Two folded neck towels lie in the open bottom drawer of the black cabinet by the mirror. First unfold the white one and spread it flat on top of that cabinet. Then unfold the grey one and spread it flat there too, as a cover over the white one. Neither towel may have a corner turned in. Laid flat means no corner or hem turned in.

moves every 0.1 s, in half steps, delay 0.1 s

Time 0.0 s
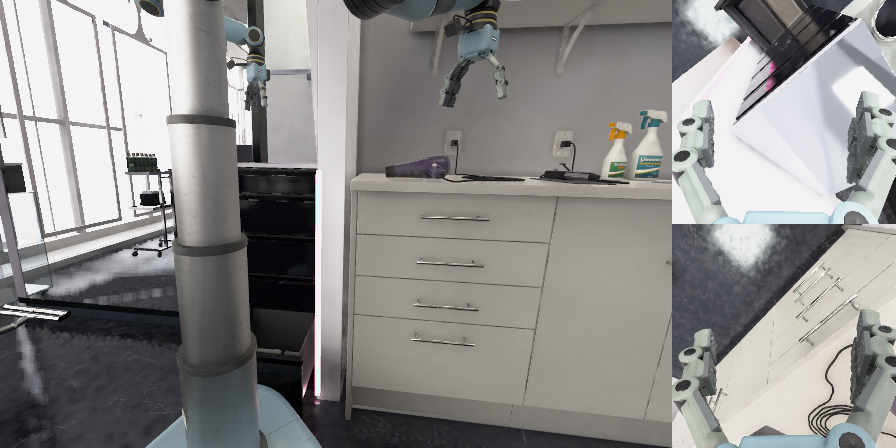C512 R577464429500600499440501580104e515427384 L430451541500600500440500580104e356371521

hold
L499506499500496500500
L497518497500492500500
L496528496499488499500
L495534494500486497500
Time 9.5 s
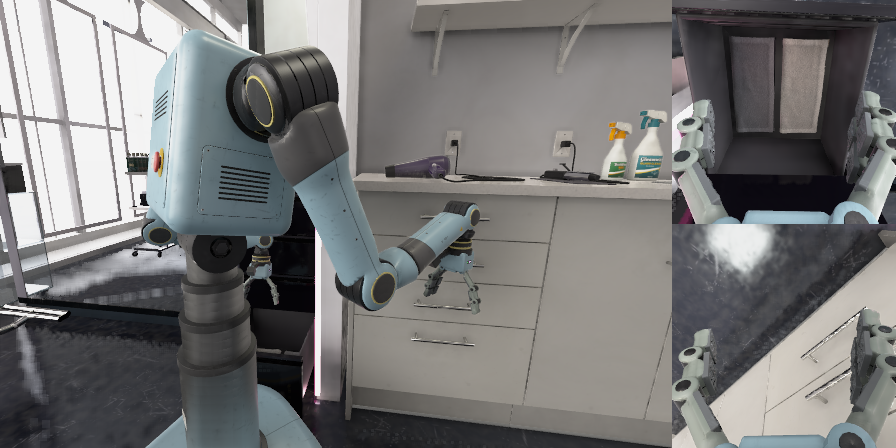C512 R576586429500600499440501580104e516552384 L435623503497598482401500514104e370548473

R496552496499500501500e499548499 L499540501e498538504
R493560496498500504500e499550499 L500542500e498538504
R493562496497500506500e499550499 L500542500e498538504
R493560496e499550499 L500540500e498538504
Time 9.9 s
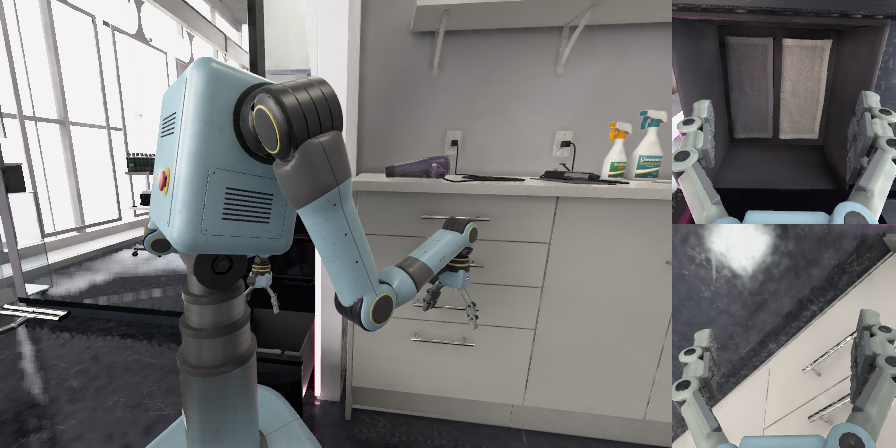C512 R575599428498600498440500580104e516565384 L435633503497598482401500514104e370558474

R492564494496500504500e496550498 L501540501e498536504
R490562493496500504500e499550499 L501540501e498536504
R492552494497500503500e500548500 L501534501e496534507
R496538496498500504500e501544499 L503524500e493528510
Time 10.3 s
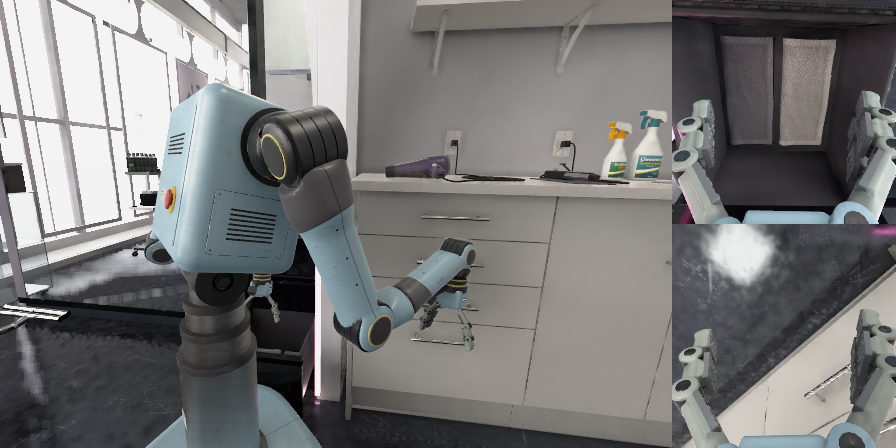C512 R574610427495600495440501580104e515573384 L436641504497598482401500514104e370564475

R497526497e503528500 L503514500501500499500e496518507
R499512499
L500502500
hold
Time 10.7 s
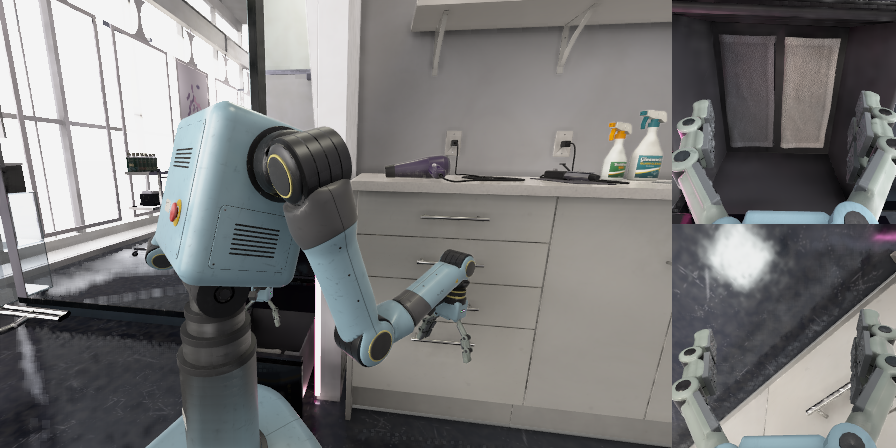C512 R573616427493600495440500580104e516579384 L436644504498599483401500514104e369568476

hold
hold
hold
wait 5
L497506503501492501497
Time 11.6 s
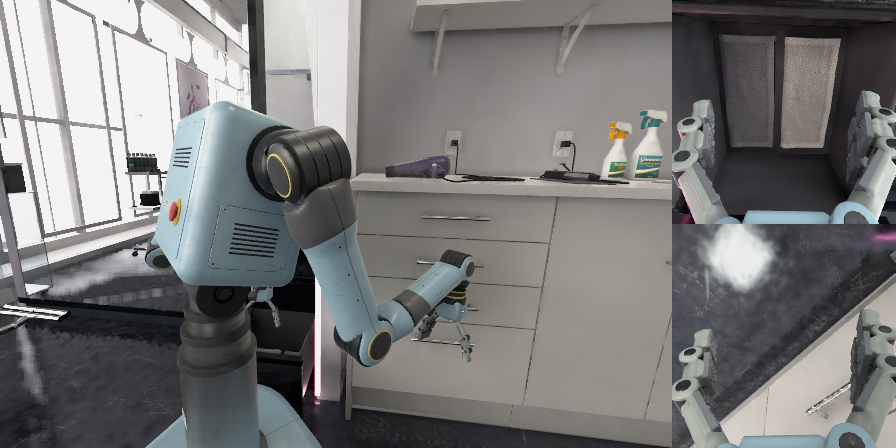C512 R573616427493600495440500580104e516579384 L436644504498598483401500514104e369568476

L493512504501480501489
L488522508504466502500
L484530512507456504486
L481534515508448506500
